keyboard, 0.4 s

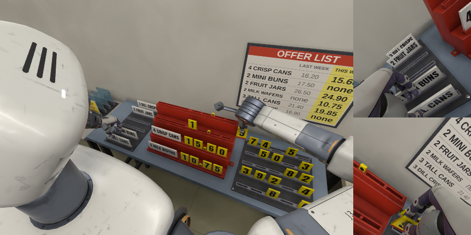R 229 562 524, 2 100 4, 44 -5 89, 2, tips 15 36 124, 24 53 126, 6 54 125, -10 41 59, -22 40 53. L -371 684 655, 2 100 3, -44 4 -90, 26, tips 15 -26 124, 24 -67 126, 7 -67 125, -10 -40 66, -22 -39 59. Base. Camera 1571, -5 67 74, 100 8 0

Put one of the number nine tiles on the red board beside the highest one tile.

R> a84 r20 w28 i1 x2
